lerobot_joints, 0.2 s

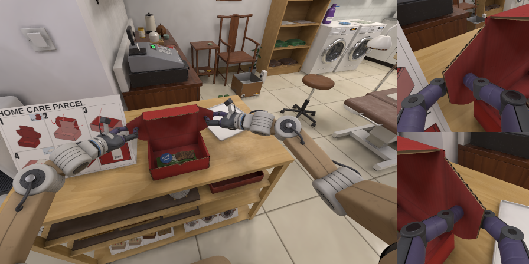R joints 32 28 -17 88 -41 -19 132, 607 -203 170, 77 53 -35, 57 -82 0, 0, tips 0 -7 145, 0 10 146. L joints 33 12 -18 86 -36 -31 122, 611 100 170, 76 -55 -35, -58 -81 0, 2, tips 0 8 146, 0 -10 146. Torso joints 498. Base. Camera 102 -23 583, 70 -20 -68, -27 -96 0
{"right_j1.pos": 32.5, "right_j2.pos": 28.4, "right_j3.pos": -16.8, "right_j4.pos": 87.7, "right_j5.pos": -41.5, "right_j6.pos": -19.4, "right_j7.pos": 132.2, "right_grip.pos": 0, "right_thumb_x.pos": 0.0, "right_thumb_y.pos": -6.9, "right_thumb_z.pos": 145.1, "right_index_x.pos": 0.0, "right_index_y.pos": 9.6, "right_index_z.pos": 146.0, "left_j1.pos": 32.9, "left_j2.pos": 12.2, "left_j3.pos": -17.8, "left_j4.pos": 86.3, "left_j5.pos": -36.1, "left_j6.pos": -31.3, "left_j7.pos": 121.8, "left_grip.pos": 2, "left_thumb_x.pos": 0.0, "left_thumb_y.pos": 8.5, "left_thumb_z.pos": 145.6, "left_index_x.pos": 0.0, "left_index_y.pos": -10.4, "left_index_z.pos": 146.4, "t1.pos": 497.9, "forward.pos": 0.0, "left.pos": 0.0, "turn_left.pos": 0.0}

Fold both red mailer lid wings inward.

{"right_j1.pos": 25.9, "right_j2.pos": 24.9, "right_j3.pos": -17.4, "right_j4.pos": 97.7, "right_j5.pos": -29.2, "right_j6.pos": -32.6, "right_j7.pos": 130.7, "right_grip.pos": 0, "right_thumb_x.pos": 0.0, "right_thumb_y.pos": 15.0, "right_thumb_z.pos": 132.0, "right_index_x.pos": 0.0, "right_index_y.pos": -24.0, "right_index_z.pos": 123.8, "left_j1.pos": 27.8, "left_j2.pos": 9.4, "left_j3.pos": -23.9, "left_j4.pos": 94.1, "left_j5.pos": -17.0, "left_j6.pos": -41.1, "left_j7.pos": 116.2, "left_grip.pos": 0, "left_thumb_x.pos": 0.0, "left_thumb_y.pos": -15.2, "left_thumb_z.pos": 131.1, "left_index_x.pos": 0.0, "left_index_y.pos": 23.6, "left_index_z.pos": 124.4, "t1.pos": 497.5, "forward.pos": 0.1, "left.pos": 0.2, "turn_left.pos": 0.0}
